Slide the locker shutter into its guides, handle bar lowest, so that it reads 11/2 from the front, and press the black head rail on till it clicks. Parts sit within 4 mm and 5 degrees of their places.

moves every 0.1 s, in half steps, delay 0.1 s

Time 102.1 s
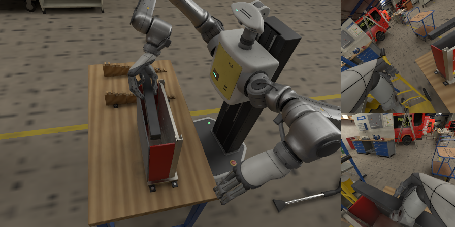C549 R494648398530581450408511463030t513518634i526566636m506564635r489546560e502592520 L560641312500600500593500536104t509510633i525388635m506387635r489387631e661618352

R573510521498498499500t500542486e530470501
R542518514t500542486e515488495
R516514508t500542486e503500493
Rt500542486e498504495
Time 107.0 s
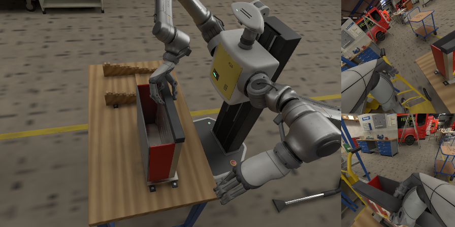C549 R511658402531581450409510460037t513514633i526568635m511568635r489546560e507586519 L560641312500600500593500536104t509510633i525388635m506387635r489387631e661618352

Rt499496500i500515500m499515500r500499507
Rt499495500i499512500m497514500r500499506
Rt499493500i500510500m498512500r500499505
Rt499491500i500510500m498511500r500499504
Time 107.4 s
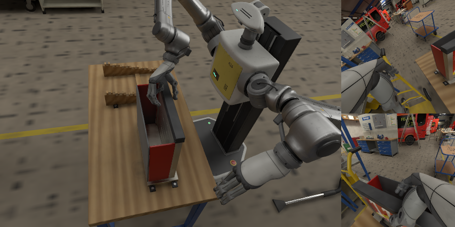C549 R511658402531581450409510460061t512509634i526586635m509586635r489545568e507587519 L560641312500600500593500536104t509510633i525388635m506387635r489387631e661618352

Ri500508500m499508500
Rt500497500m499505500
Rt500501500
Rt500502500i500501500
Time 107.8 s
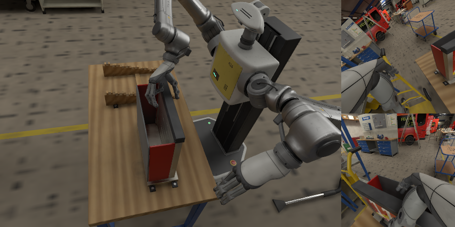C549 R511658402531581450409510460077t511503634i526595635m507596635r489544571e507587519 L560641312500600500593500536104t509510633i525388635m506387635r489387631e661618352

Rt500503500
R503500503t500503500
hold
R501500503
hold
R500496504
R503484503e506496502
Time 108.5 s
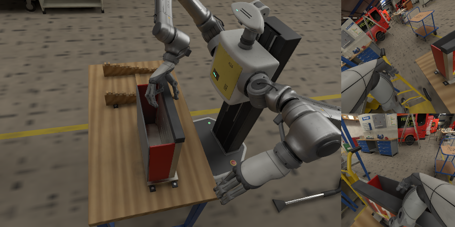C549 R511658402531581450409510460074t511506634i526596635m507596635r489544571e507587519 L560641312500600500593500536104t509510633i525388635m506387635r489387631e661618352

R507468505e506492507
R510456508e504492512
R511448515e506490519
R516442536e508488540
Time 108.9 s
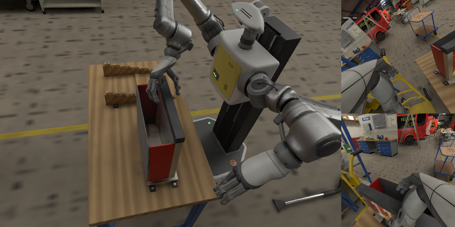C549 R512651403531581450409510460074t511506634i526596635m507596635r489544571e508585521 L560641312500600500593500536104t509510633i525388635m506387635r489387631e661618352

R521434557e511484562
R527432570e515486572
R528432573e515488572
R520446559e512494558
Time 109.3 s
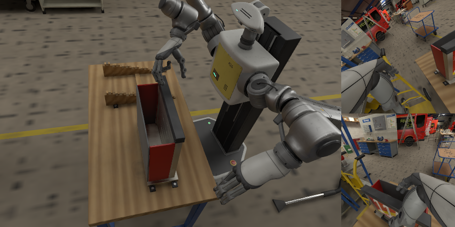C549 R517637415531581450409510460074t511506634i526596635m507596635r489544571e511581534 L560641312500600500593500536104t509510633i525388635m506387635r489387631e661618352

R515462540
R507482520
hold
R501498503
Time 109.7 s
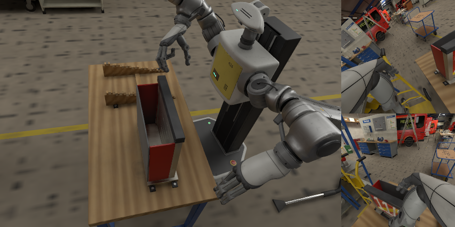C549 R519631422531581450409510460074t511506634i526596635m507596635r489544571e514580544 L560641312500600500593500536104t509510633i525388635m506387635r489387631e661618352

hold
hold
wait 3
R503498503
hold
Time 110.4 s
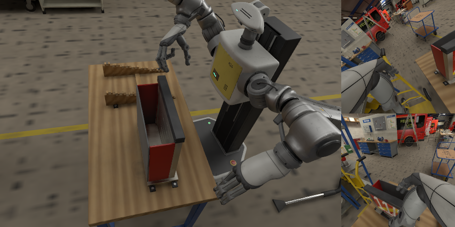C549 R519631422531581450409510460074t511506634i526596635m507596635r489544571e513580544 L560641312500600500593500536104t509510633i525388635m506387635r489387631e661618352

hold
hold
hold
hold
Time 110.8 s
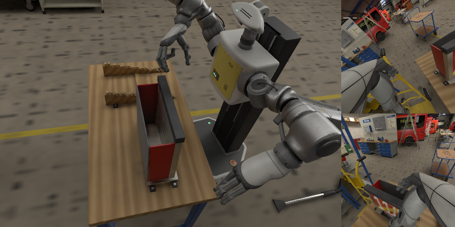C549 R519630422531581450409510460074t511506634i526596635m507596635r489544571e514580544 L560641312500600500593500536104t509510633i525388635m506387635r489387631e661618352

hold
hold
hold
hold
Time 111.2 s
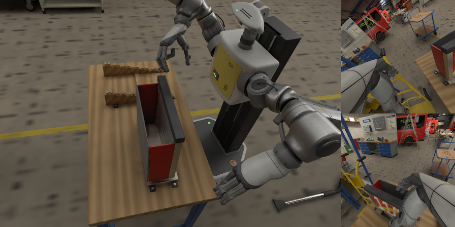C549 R519630422531581450409510460074t511506634i526596635m507596635r489544571e514580544 L560641312500600500593500536104t509510633i525388635m506387635r489387631e661618352

done
